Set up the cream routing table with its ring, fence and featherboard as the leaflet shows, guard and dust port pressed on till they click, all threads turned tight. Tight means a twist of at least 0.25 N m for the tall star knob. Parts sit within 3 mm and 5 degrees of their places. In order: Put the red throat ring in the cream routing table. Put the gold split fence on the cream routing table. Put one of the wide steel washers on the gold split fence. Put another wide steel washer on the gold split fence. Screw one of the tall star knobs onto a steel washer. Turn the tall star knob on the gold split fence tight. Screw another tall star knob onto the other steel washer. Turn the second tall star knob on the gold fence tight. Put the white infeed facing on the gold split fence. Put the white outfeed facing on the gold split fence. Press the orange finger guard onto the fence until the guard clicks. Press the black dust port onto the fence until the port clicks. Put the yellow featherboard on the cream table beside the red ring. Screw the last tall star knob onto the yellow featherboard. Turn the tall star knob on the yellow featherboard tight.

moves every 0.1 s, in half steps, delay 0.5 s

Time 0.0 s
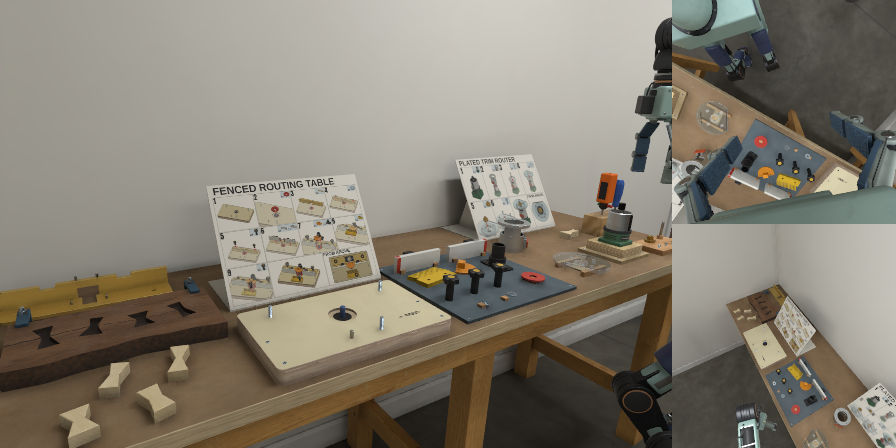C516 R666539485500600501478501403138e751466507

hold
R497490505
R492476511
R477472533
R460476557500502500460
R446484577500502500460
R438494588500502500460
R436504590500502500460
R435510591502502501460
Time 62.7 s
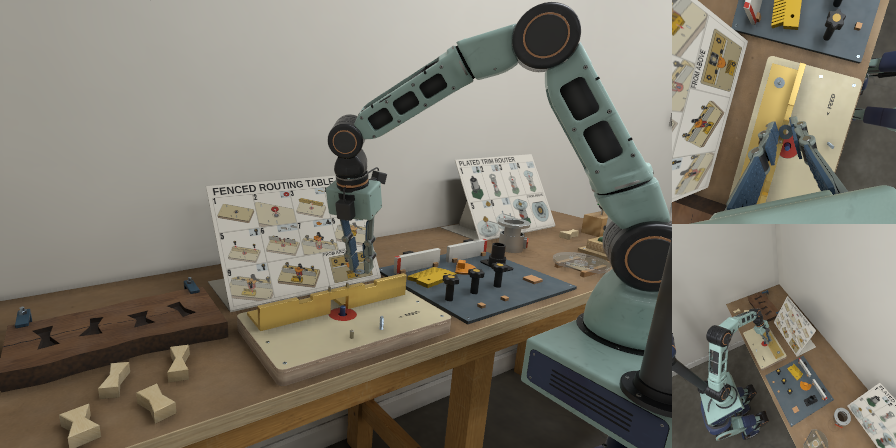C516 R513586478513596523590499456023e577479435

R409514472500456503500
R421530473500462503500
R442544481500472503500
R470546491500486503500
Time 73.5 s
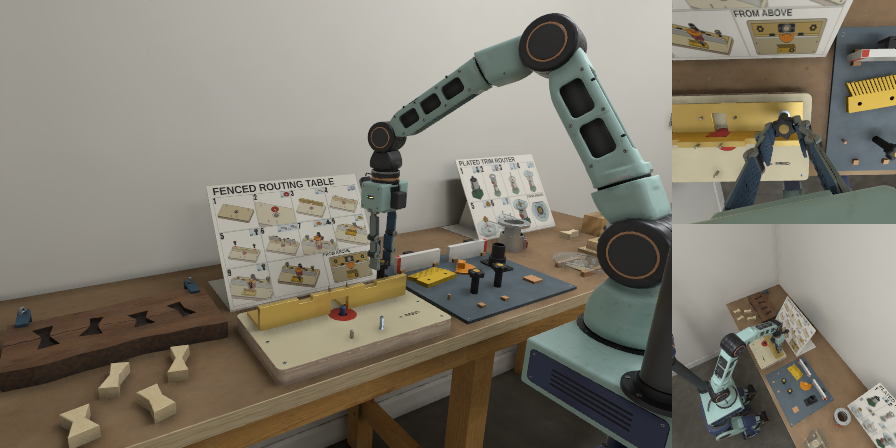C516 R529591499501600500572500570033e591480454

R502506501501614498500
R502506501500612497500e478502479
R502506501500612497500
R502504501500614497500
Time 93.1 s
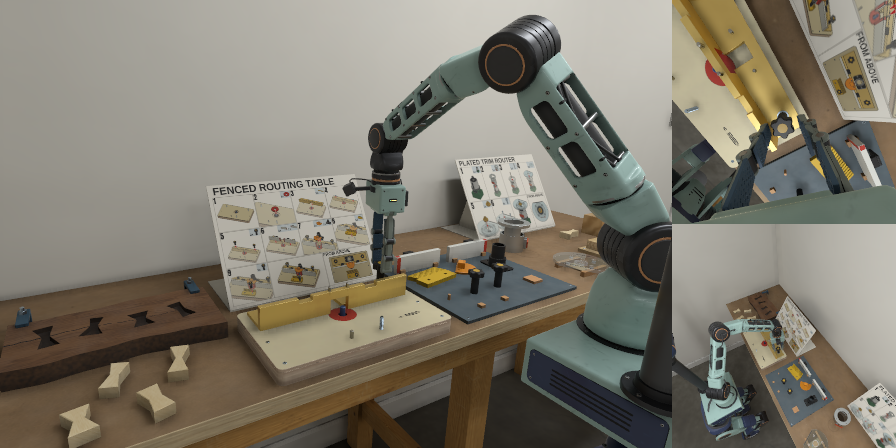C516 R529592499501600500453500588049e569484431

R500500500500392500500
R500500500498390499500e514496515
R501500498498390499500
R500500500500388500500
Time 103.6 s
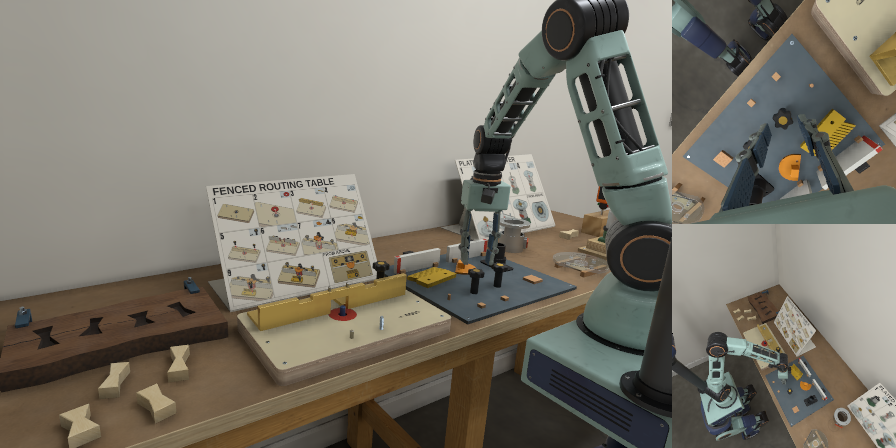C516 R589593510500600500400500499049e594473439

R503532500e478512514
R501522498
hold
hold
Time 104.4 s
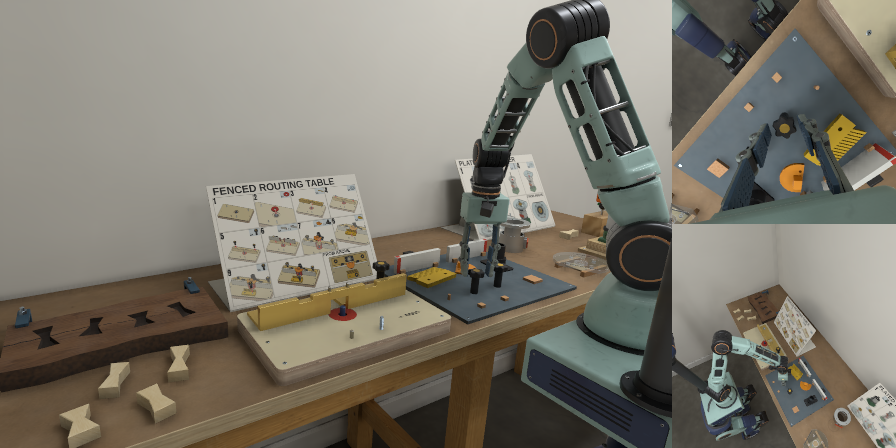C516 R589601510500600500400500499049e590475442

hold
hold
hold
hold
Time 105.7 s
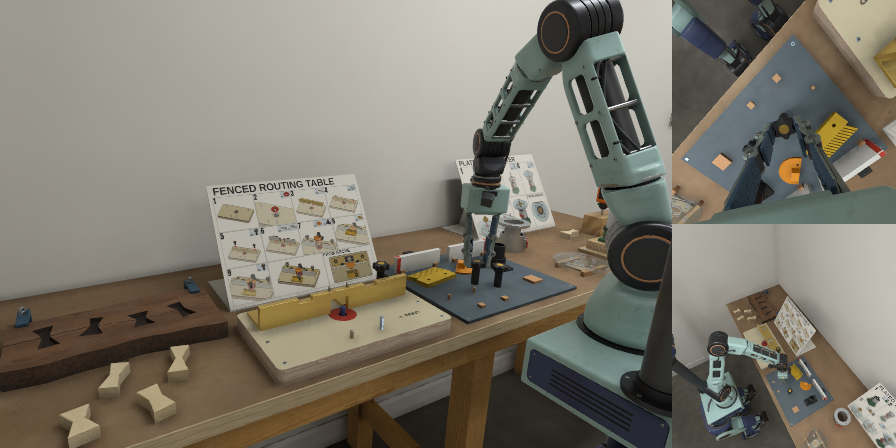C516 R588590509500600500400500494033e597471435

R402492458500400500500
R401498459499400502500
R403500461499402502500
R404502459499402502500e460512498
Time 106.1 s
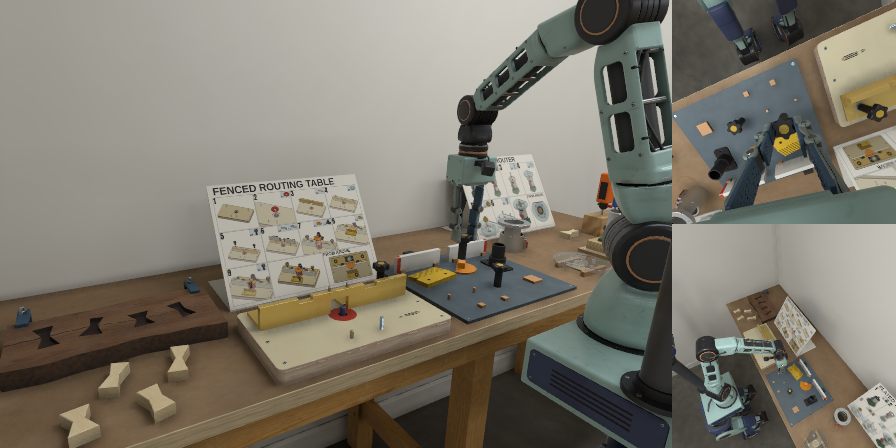C516 R576576505501600500412501453033e603469430

R406502460499402502500
R406500460500400500500
R406500460502400501500
R406500460500402503500
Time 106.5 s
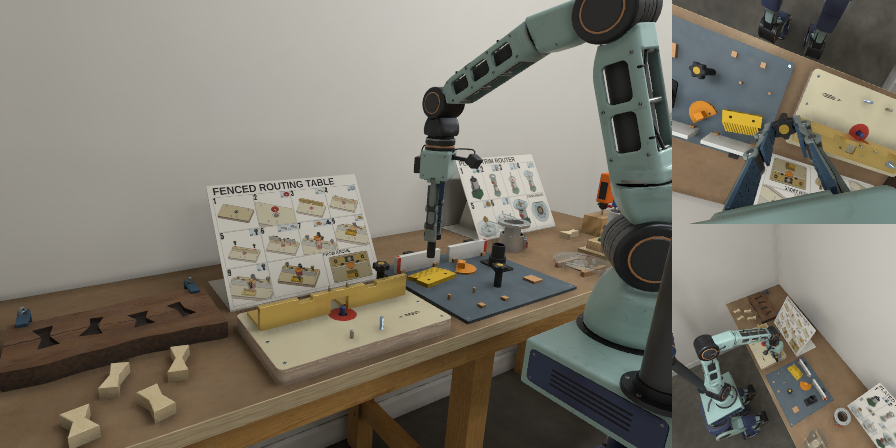C516 R555573497501600501467501406033e600469429

R406500460499402502500
R406502460499402502500
R406502460499402502500
R406500460499402502500e448530507
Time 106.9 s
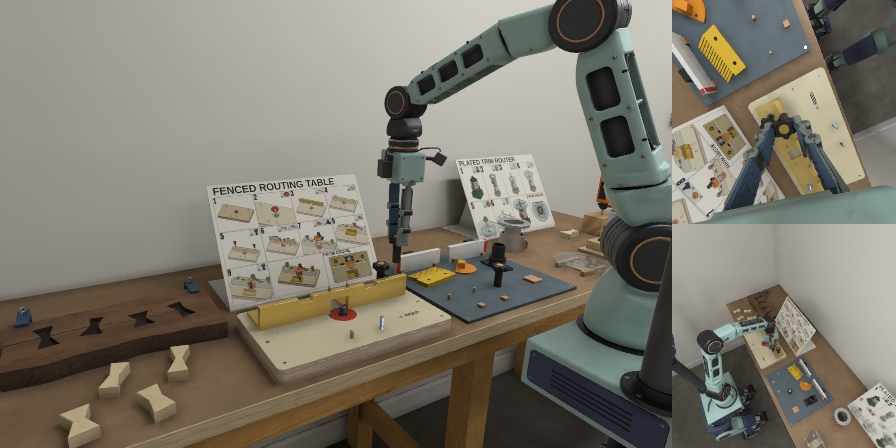C516 R534573488501600500541500409033e590472430

R406500460500402503500e445534508
R406500460500402503500e448540512
R407502461500402503500e445548515
R407508461499402502500e440556516
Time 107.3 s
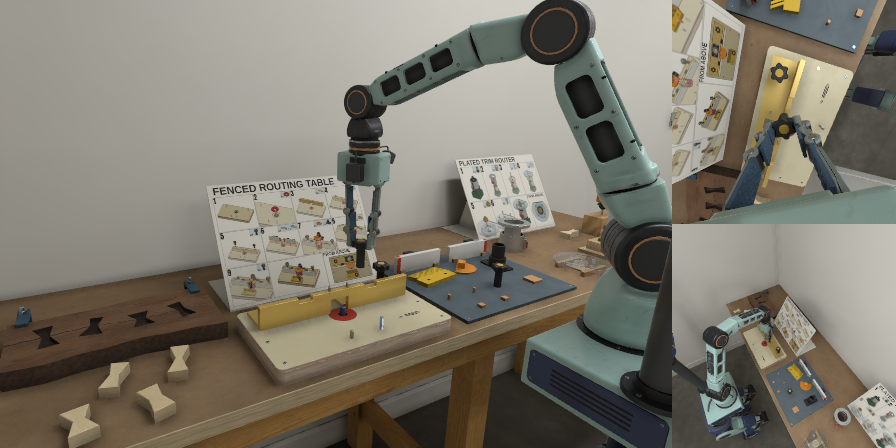C516 R513574480501600500592499461033e581477432

R412520462499408502500
R424538468499424502500
R445554478500442503500
R472556488500468503500
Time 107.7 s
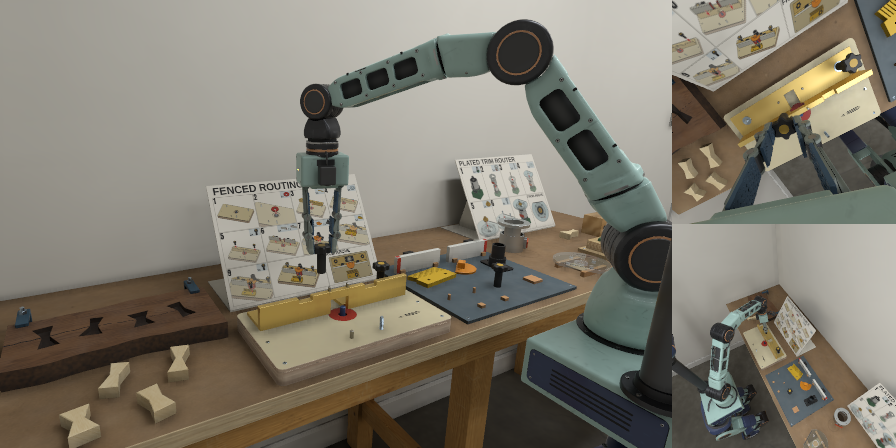C516 R492573472501600500594499534033e568485435

R491544496500488503500
R498526499
hold
hold
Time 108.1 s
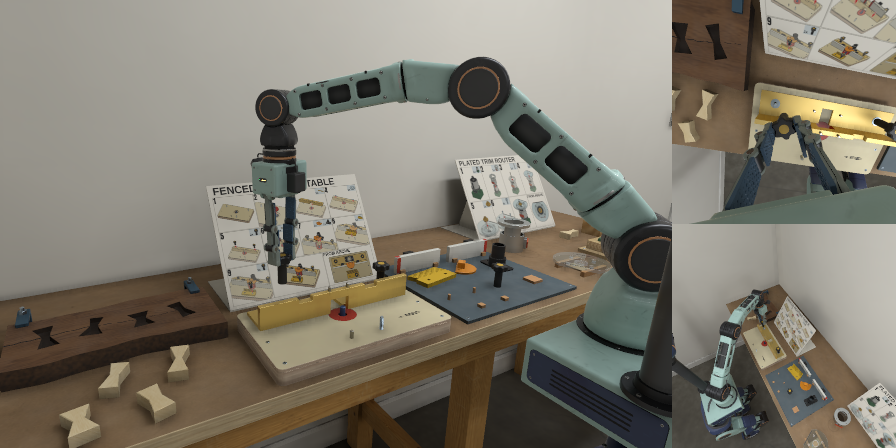C516 R473578465502600500552500586033e555499439

hold
R498500503500506500500
R497502505498510499500
R497504505498512499500
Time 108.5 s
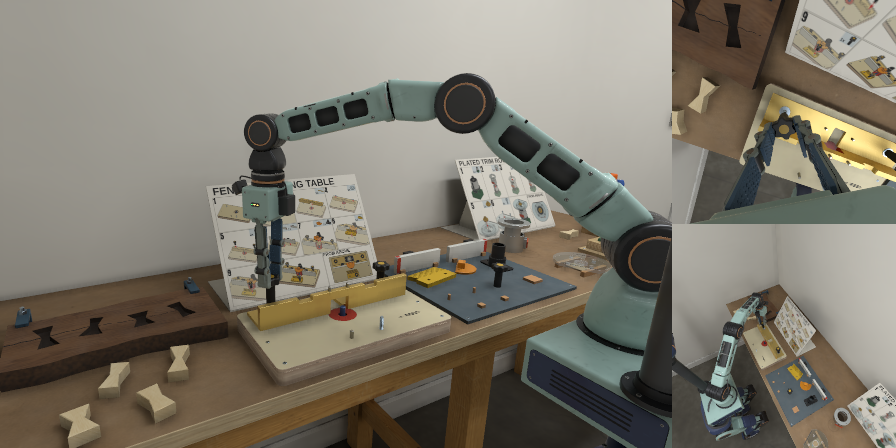C516 R468587463500600500538500593033e551503439

R498506503500510500500
R499508502
R500514500
R502518501
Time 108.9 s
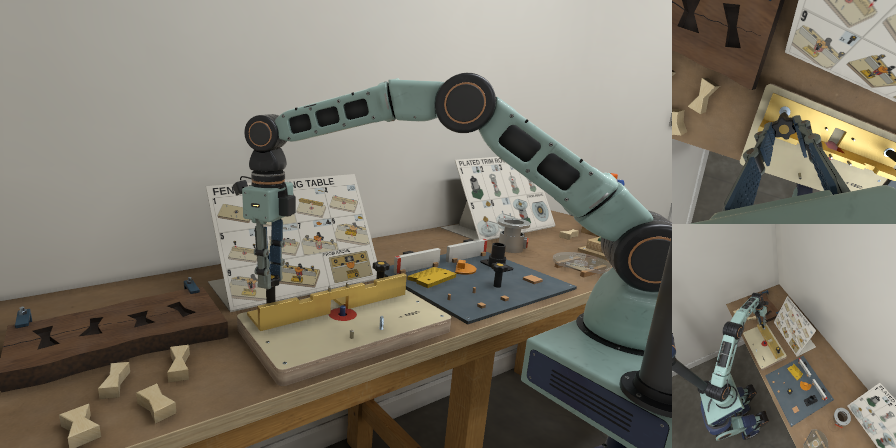C516 R468587463500600500540500592033e551503439

R500518500
R500510500
hold
hold
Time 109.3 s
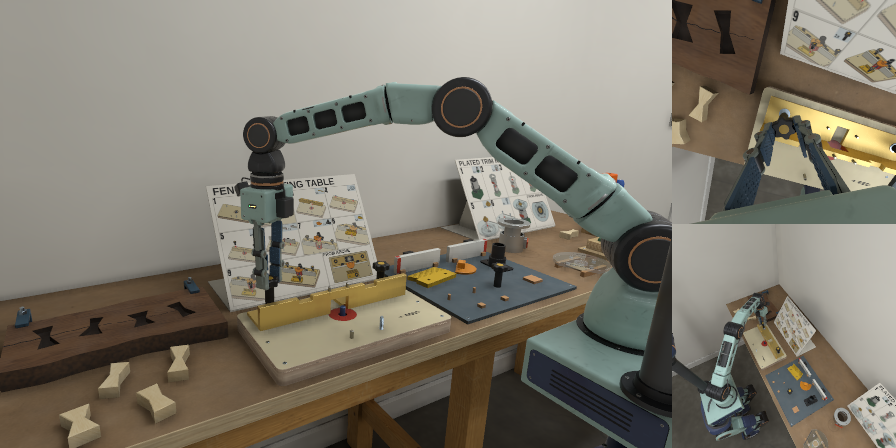C516 R468589464500600499546500589033e551505440

R500504500501546498500
R500504500501594498500
R500504500501612498500
R500504500500612497500
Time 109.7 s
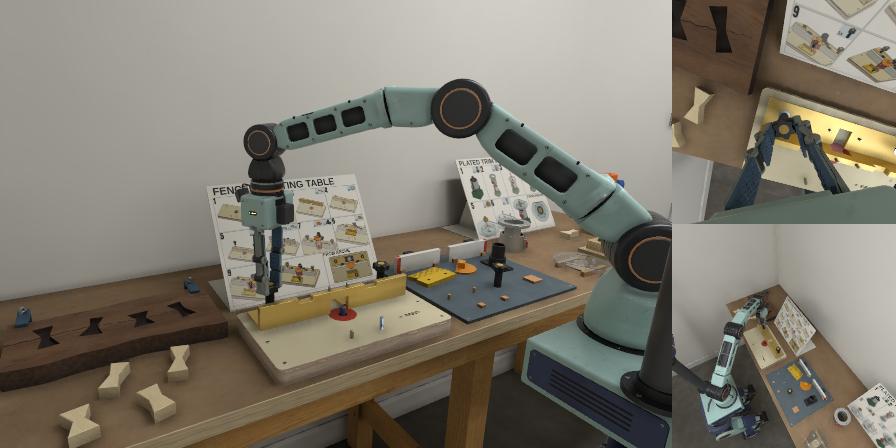C516 R468591464500600500546500589033e550505440

R500504500500612497500
R500504500500612497500
R500504500500612497500e490508476
R500504500500610497500
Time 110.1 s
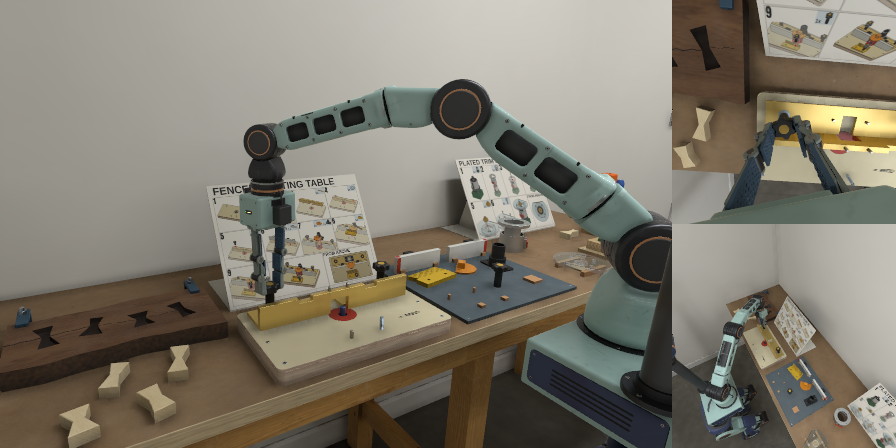C516 R468592464500600500572500569033e550505438

R499504502500612497500
R499504502500612497500
R499504502500614497500
R499504502500612497500
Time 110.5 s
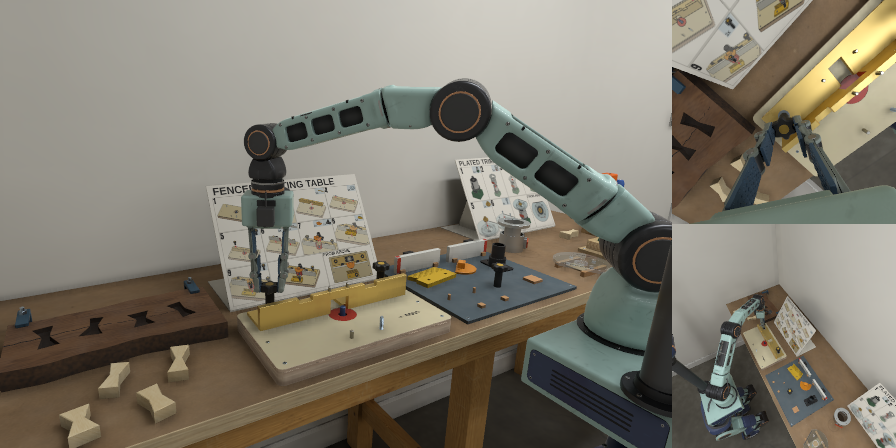C516 R468592464500600500600500492033e549505435

R499504502498610499500
R499502502498612499500e487514481
R499502502498610499500
R499502502498612499500
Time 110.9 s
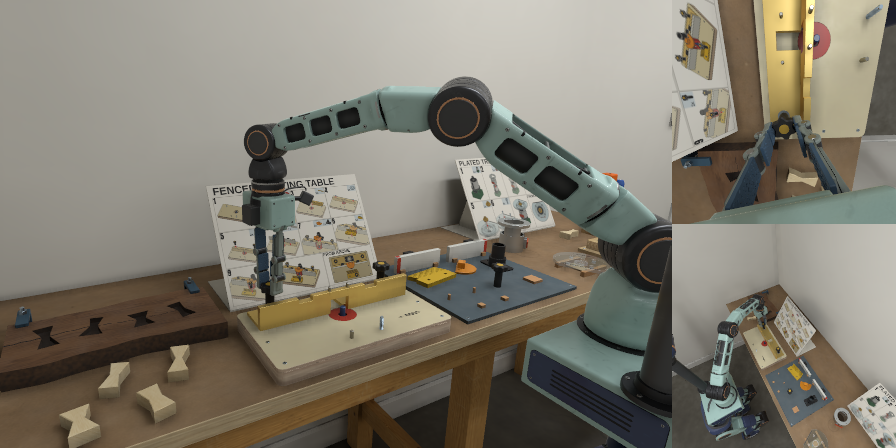C516 R468592464500600500552500415033e547506429

R499502502498612499500
R499502502498614499500
R498502503498612499500
R498502503498612499500e489518485
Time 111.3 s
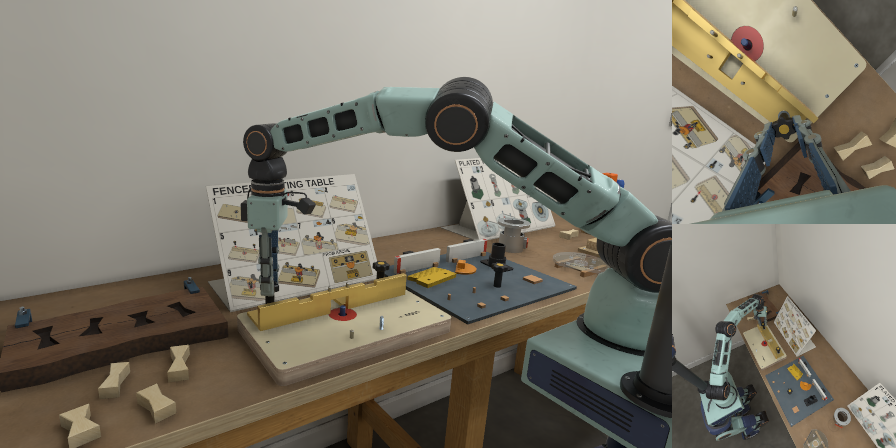C516 R468592464500600500482500402033e546507426

R498502503500612500500
R499502502500612500500
R499502502500610500500
R499502502500610500500
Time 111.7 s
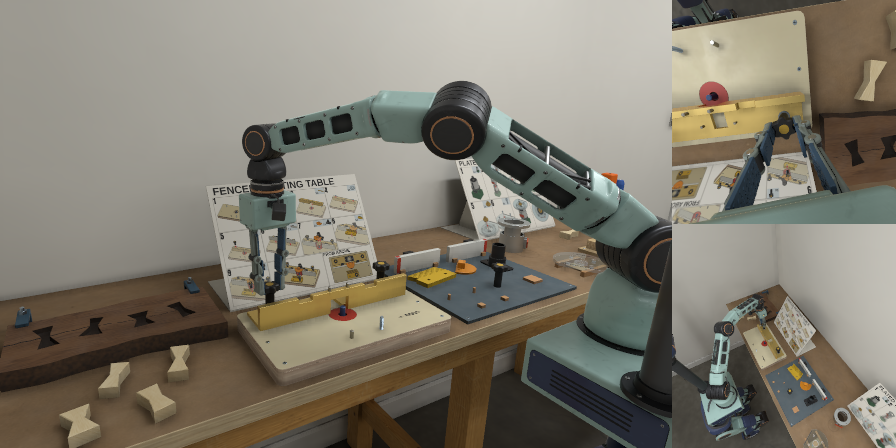C516 R468592464501600500415501448033e544509422

R498502503500612500500
R498500503500614500500e492518484
R499500502500614500500
R499500502500612500500
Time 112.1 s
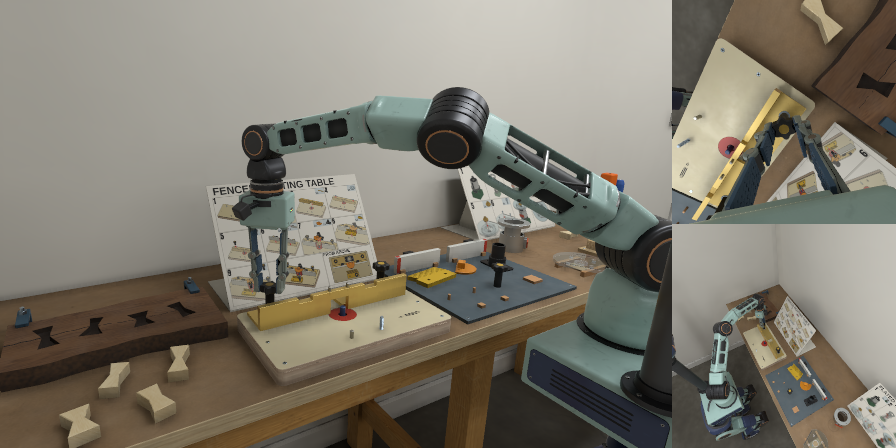C516 R468592464501600500407501538033e542512419

R499500502500610500500
R499500502500602500500
R499498502500566500500
R499498502500524500515
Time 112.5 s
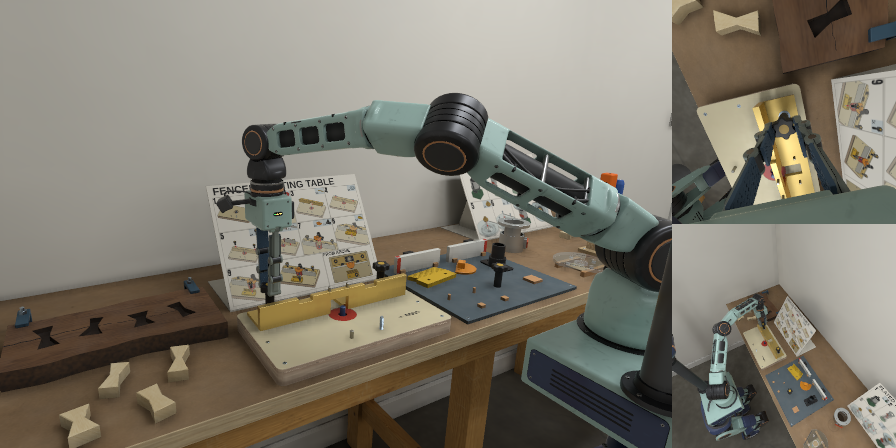C516 R468592464501600499456501590033e541514416

hold
hold
hold
R500500500500492500500
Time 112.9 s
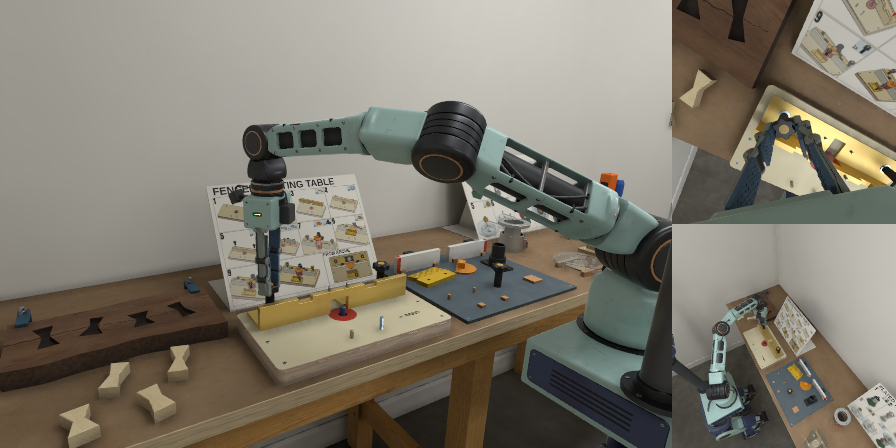C516 R468592464501600500541500591033e540517414

R500500500500454500500e500500503
R500498500500412500500
R500500500500392500500
R500500500500390500500
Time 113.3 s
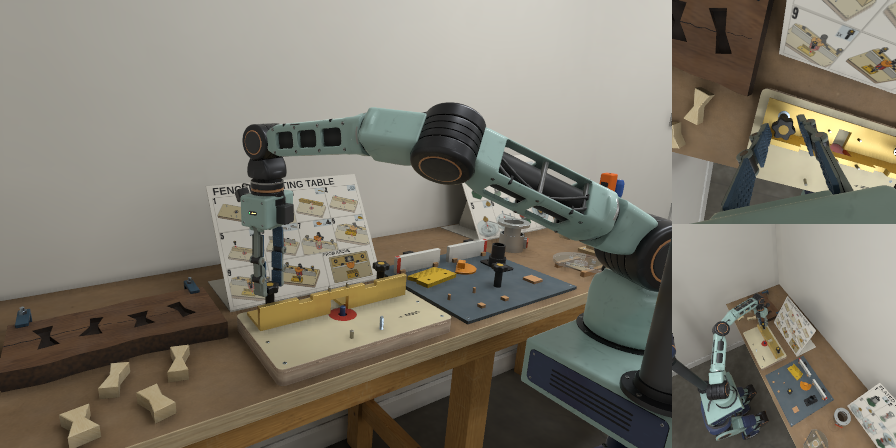C516 R468592464501600500546500589049e540517414

R500500500500388500500
R500500500500390500500e504490508
R502500501500388500500
R500502500500390500500
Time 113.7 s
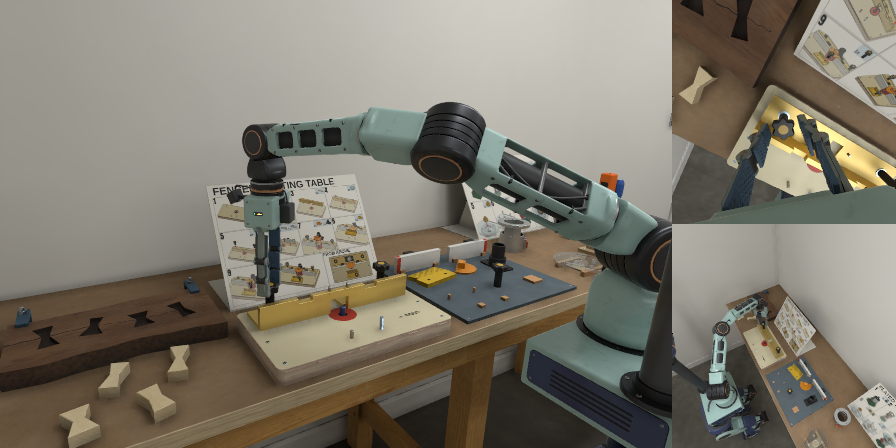C516 R468592464501600500513500599049e540516415

R500500500499390502500
R500498500499390502500
R500500500500390500500e504494512
R498500499500390500500
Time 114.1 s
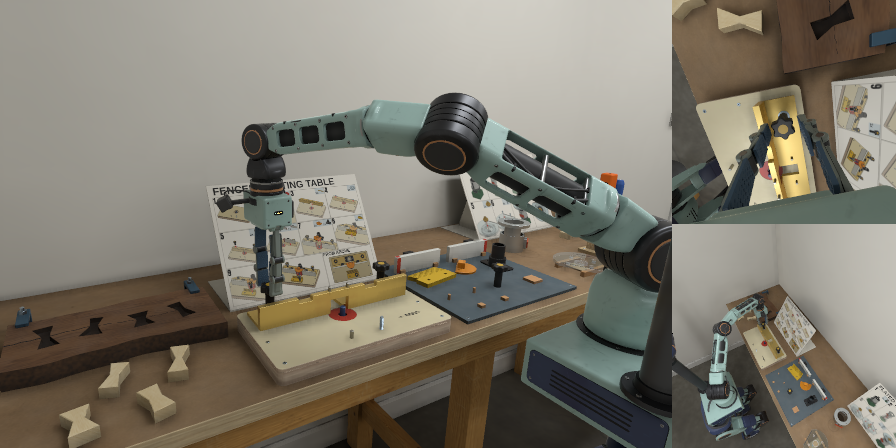C516 R468592464501600500435501576049e541514417

R501500498500390500500
R502498501500390500500
R500500500500390500500
R498500499500388500500
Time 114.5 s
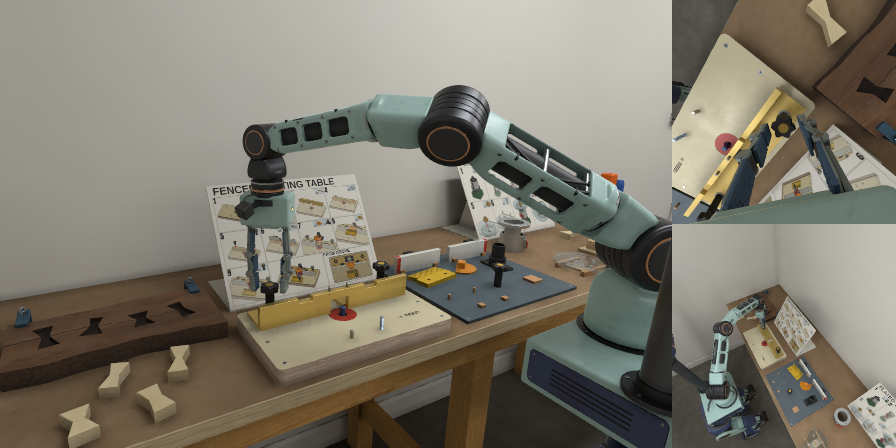C516 R468592464500600500400500492049e543510421

R500500500500388500500e505496513
R500502500500390500500
R500502500498392499500
R500500500497390500500
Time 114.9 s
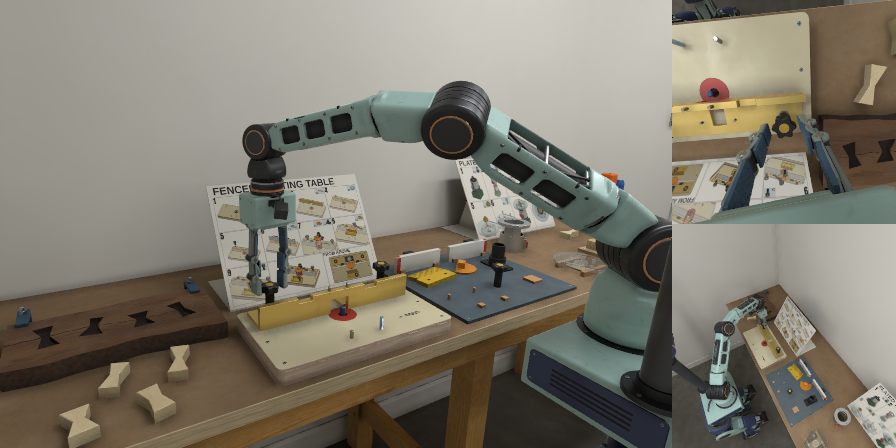C516 R468592464501600500431500428049e545509424

R500500500499390502500
R501498498499392502500e506492512
R501500498500388500500
R500502500500388500500
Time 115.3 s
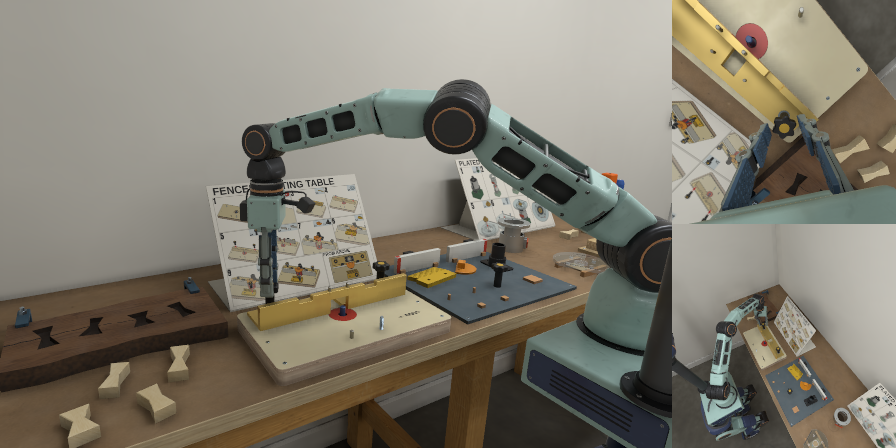C516 R468592464501600500508500400049e546507427

R499500502499388502500
R500498500499392502500
R501500498499390502500
R500502500499390502500e505498513
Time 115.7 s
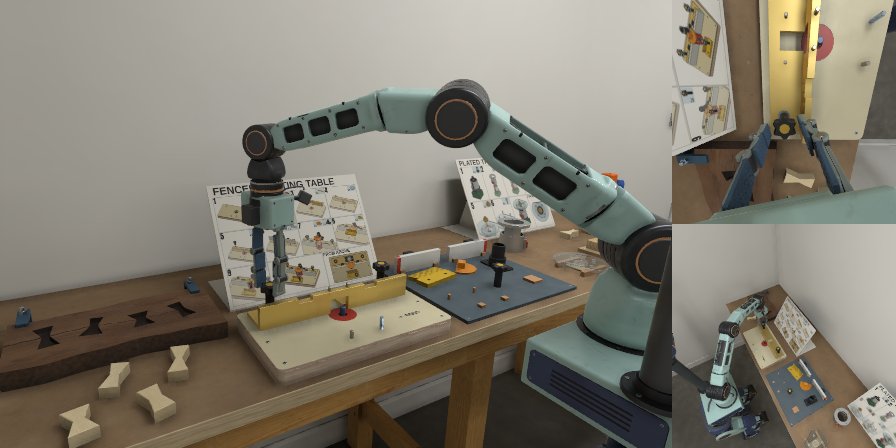C516 R468592464501600499579499439049e547506432

R500500500500390500500
R501500498500396500500
R500500500499436502500
hold
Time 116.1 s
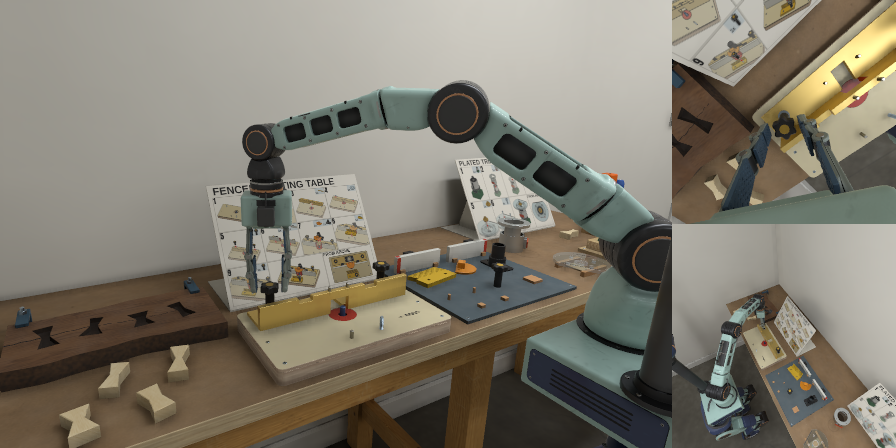C516 R468592464501600499598499518049e549506436

R500500500500498500500
hold
R500500500500500500460
R500500500500500500460
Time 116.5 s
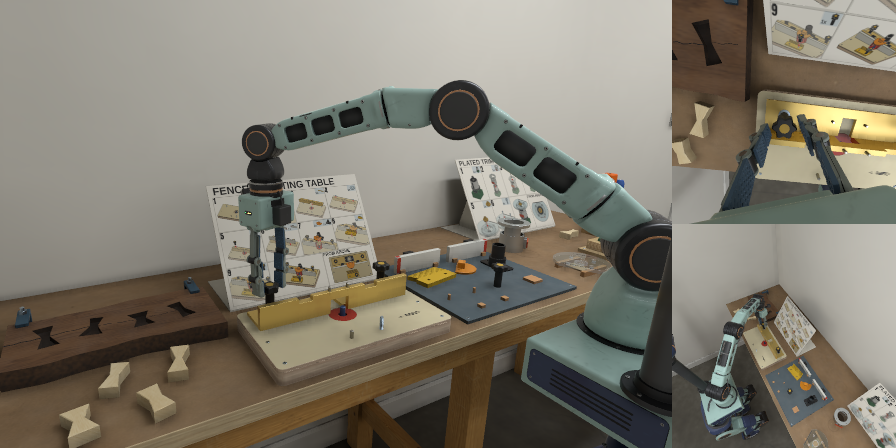C516 R468592464501600500554499584049e550506439

R500500500500500500460
R500500500500500500460
R500500500500500500490
R500500500500500500490
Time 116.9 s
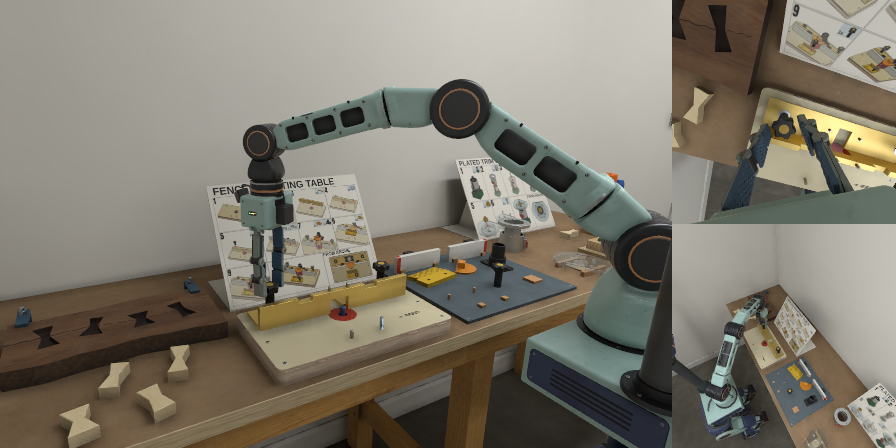C516 R468592464501600499546500589049e550505440

R500500500500508500490
R500500500500546500500
R500500500501588498500
R500500500501608498500
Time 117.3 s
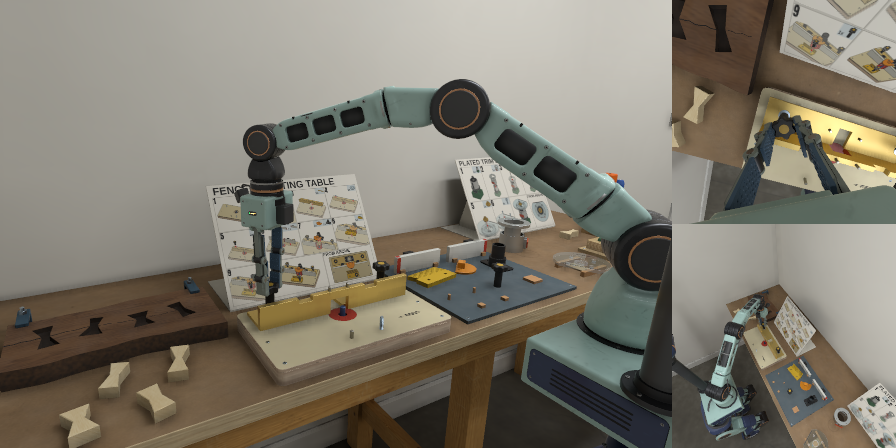C516 R468592464501600499545500589034e550505440

R500500500501612498500
R500500500501612498500e491504474
R500500500501612498500
R500500500500610497500
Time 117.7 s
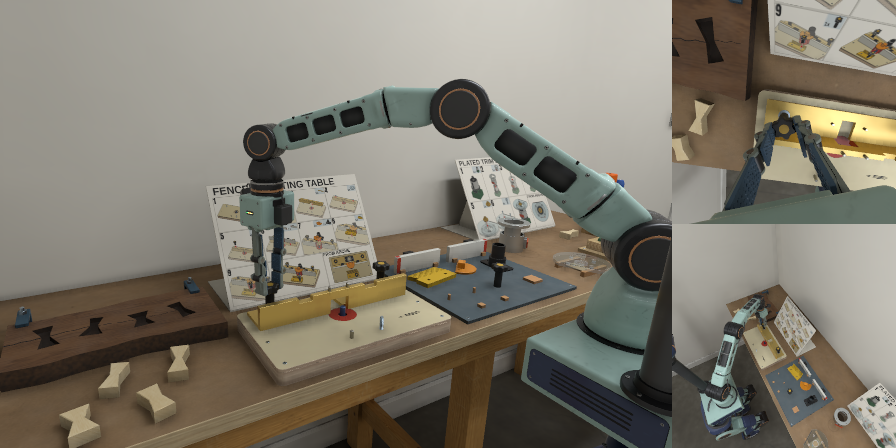C516 R468592464501600499565500576033e550505440

R499500502500610497500
R499500502500610497500
R499498502500612497500
R499498502500610497500e488514479
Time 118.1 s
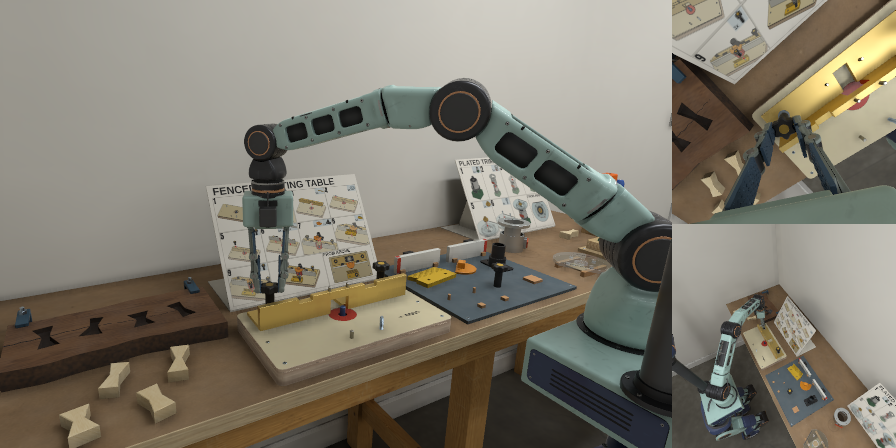C516 R468592464500600499600500502033e549505435

R499498502500612497500
R499498502500610497500
R499498502500610497500
R499498502498612499500
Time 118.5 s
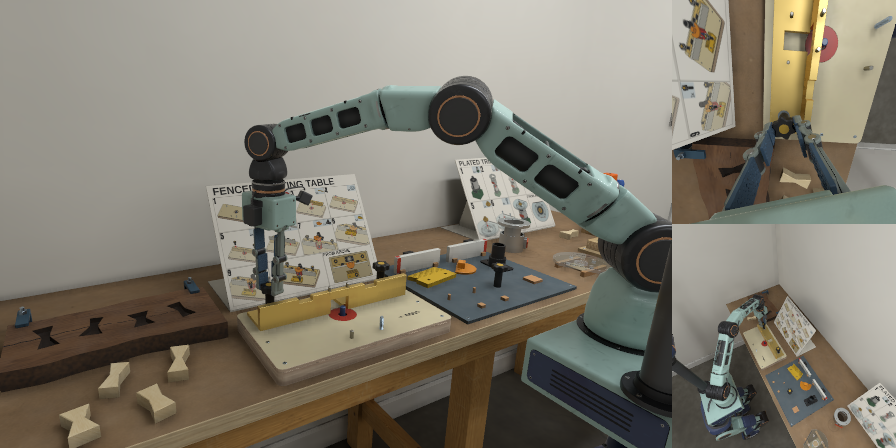C516 R468592464500600500569500427033e548505431

R499498502498612499500
R499498502498610499500e489514485
R499498502498608499500
R499498502498610499500
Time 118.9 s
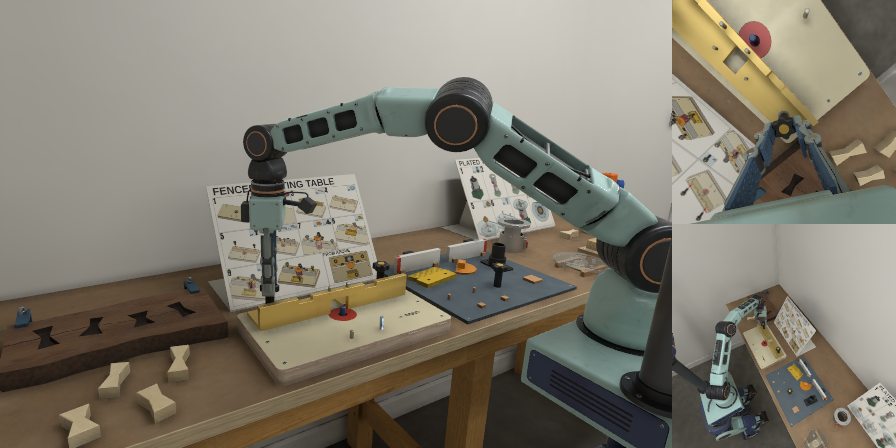C516 R468592464500600500482500402033e546507426

R499498502500610500500
R499498502500610500500
R499496502500610500500e489516485
R498496503500612500500
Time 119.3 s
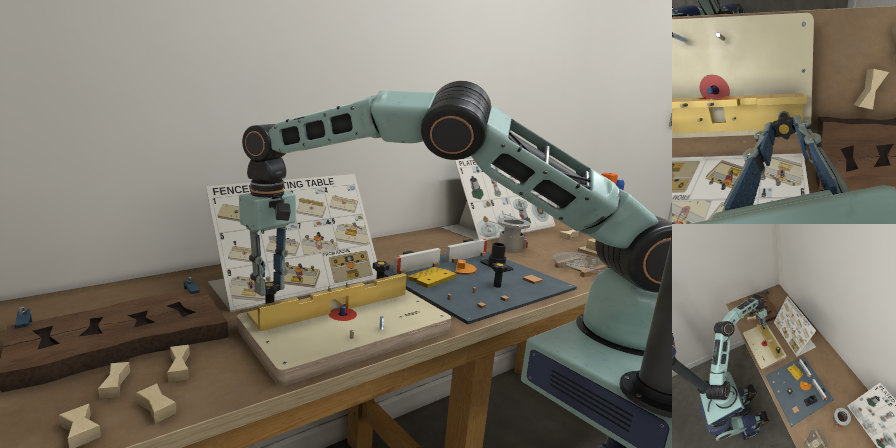C516 R468592464501600500420501440033e544509423

R499496502500608500500
R499496502500610500500
R499496502500612500500
R498496503500610500500
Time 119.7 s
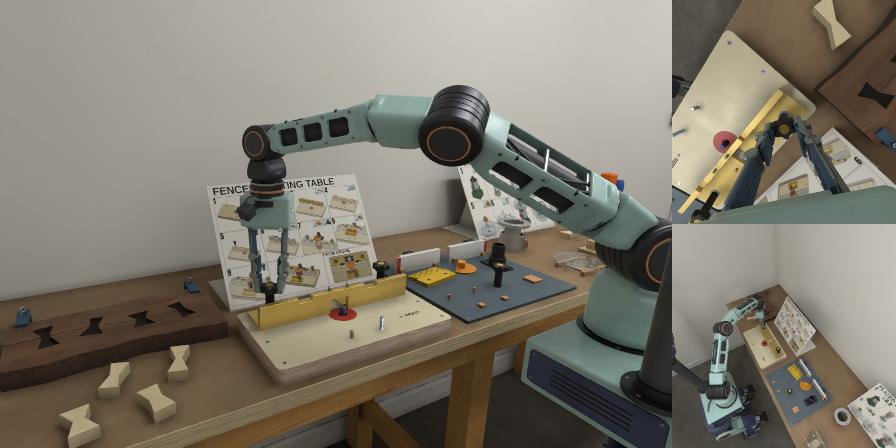C516 R468592464501600500402501519033e543511420

R499496502500610500500e491518489
R499496502500610500500
R499496502500602500500
R499496502500564500500
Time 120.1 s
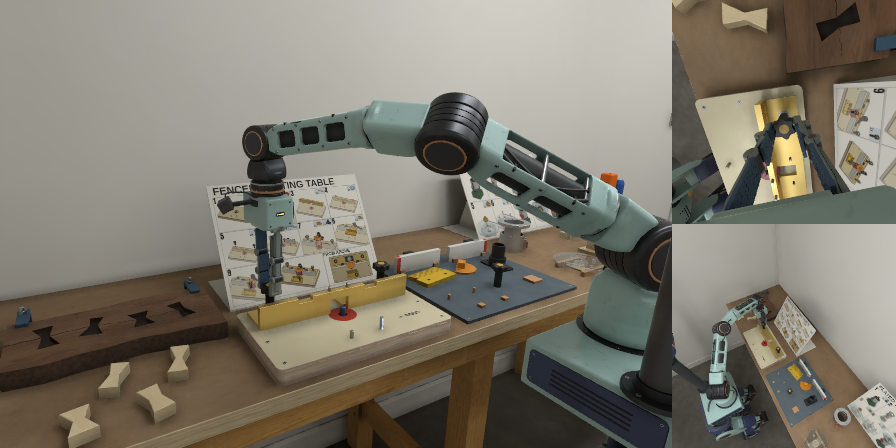C516 R468592464501600500448501586033e541514417

R499498502500524500515
hold
hold
hold
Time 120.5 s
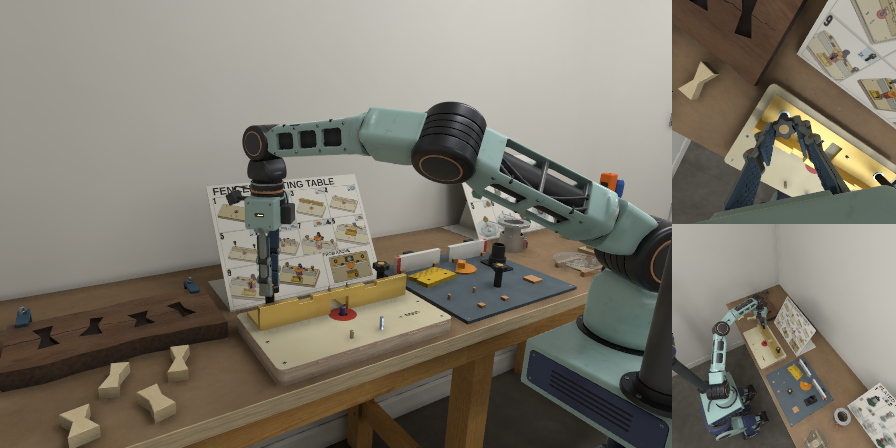C516 R468592464501600500528500596033e540517414

R500502500500492500500
R500502500500452500500
R500500500500410500500
R500498500500394500500e501492508
